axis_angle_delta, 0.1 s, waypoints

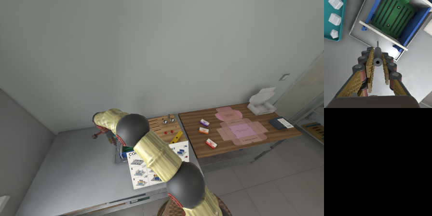R 543 515 1032, 0 0 -100, -77 -64 0, 16. Base. Camera 61 191 1833, 71 -8 -70, -10 -99 1

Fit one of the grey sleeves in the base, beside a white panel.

position: 0.0 0.0 -0.8; rotation: 0.26 0.02 0.97 0.8; gripper: 1.0
base: 0.0 0.0 0.0
